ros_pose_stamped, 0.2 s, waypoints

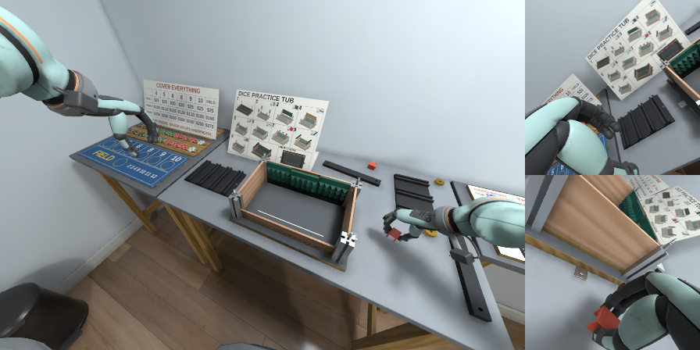R 488 -281 51, 0 0 -100, 71 70 0, 17, tips 13 24 104, 21 54 105, 5 55 105. L 430 331 322, 0 0 -100, -100 0 0, 40, tips 13 -13 105, 20 -65 106, 6 -66 106. Base. Camera 170 18 514, 72 17 -67, 20 -98 -3
right_pose: {position: {x: 0.4880, y: -0.2808, z: 0.0511}, orientation: {x: 0.385, y: 0.923, z: 0.002, w: 0.001}}
right_gripper: {position: 0.0171}
right_thumb: {thumb_x: 0.0125, thumb_y: 0.0243, thumb_z: 0.1042}
right_index: {index_x: 0.0206, index_y: 0.0537, index_z: 0.1053}
right_middle: {middle_x: 0.0054, middle_y: 0.0545, middle_z: 0.1049}
left_pose: {position: {x: 0.4298, y: 0.3310, z: 0.3223}, orientation: {x: 0.706, y: -0.708, z: 0.001, w: 0.001}}
left_gripper: {position: 0.0403}
left_thumb: {thumb_x: 0.0128, thumb_y: -0.0128, thumb_z: 0.1048}
left_index: {index_x: 0.0197, index_y: -0.0654, index_z: 0.1056}
left_middle: {middle_x: 0.0057, middle_y: -0.0661, middle_z: 0.1057}
base: {forward: 0.0000, left: 0.0000, turn_left: 0.000}

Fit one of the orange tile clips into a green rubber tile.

right_pose: {position: {x: 0.4887, y: -0.2805, z: 0.0936}, orientation: {x: 0.388, y: 0.922, z: 0.002, w: 0.000}}
right_gripper: {position: 0.0027}
right_thumb: {thumb_x: 0.0143, thumb_y: 0.0406, thumb_z: 0.0987}
right_index: {index_x: 0.0191, index_y: 0.0446, index_z: 0.1024}
right_middle: {middle_x: 0.0050, middle_y: 0.0467, middle_z: 0.1020}
left_pose: {position: {x: 0.4297, y: 0.3311, z: 0.3224}, orientation: {x: 0.706, y: -0.708, z: 0.001, w: 0.001}}
left_gripper: {position: 0.0406}
left_thumb: {thumb_x: 0.0129, thumb_y: -0.0126, thumb_z: 0.1048}
left_index: {index_x: 0.0197, index_y: -0.0655, index_z: 0.1055}
base: {forward: 0.0001, left: 0.0001, turn_left: 0.000}
